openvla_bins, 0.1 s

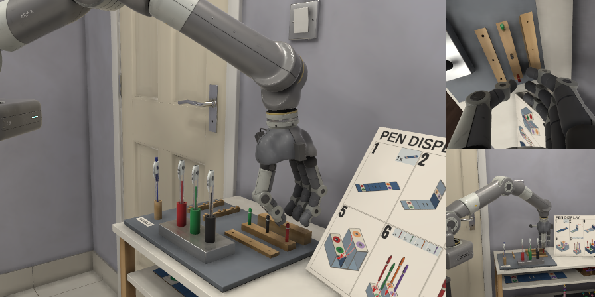R 130 126 787, 10 97 23, 93 -18 33, 15, tips 0 -20 176, 30 18 178, 0 19 178, -30 18 178. Base. Camera 1118, 3 -98 -19

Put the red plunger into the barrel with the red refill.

128 131 129 128 128 128 26 128 128 128 128 128 128 128 128 128 128 128 128 128 128 128
